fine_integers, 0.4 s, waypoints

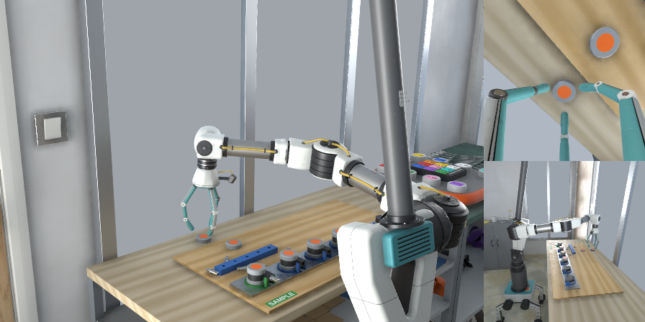R 780 10 45, 3 4 -100, -40 92 2, 62, tips 0 -37 200, 32 19 200, -32 19 199. Base. Camera -599 903 742, 77 -58 -28, -60 -80 1
77962,956,4481,-6268,30368,488,6209,0,-3744,19964,3236,1898,19965,-3223,1892,19927,0,0,0

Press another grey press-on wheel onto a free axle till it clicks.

78082,1116,1481,-6267,30365,483,5189,0,-3244,19964,2836,1598,19965,-2823,1592,19927,-8,43,2
